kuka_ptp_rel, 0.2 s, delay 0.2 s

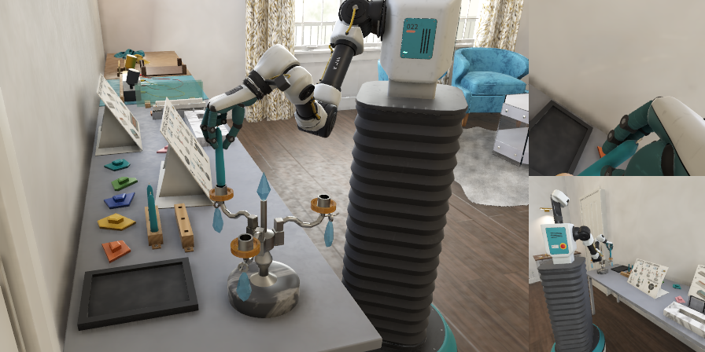R joints 33 12 93 -28 -92 44, 550 -414 345, 15 -18 -97, 53 -82 23, 10, tips 15 33 124, 24 57 125, 6 57 126, -10 43 56, -22 42 51. Torso joints 447. Base. Camera 1474 -28 697, -88 -26 -40, -29 96 0

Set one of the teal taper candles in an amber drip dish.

PTP_REL {A1 -0.32, A2 0.02, A3 -0.11, A4 0.02, A5 0.34, A6 0.26}
GRIP(0.0)
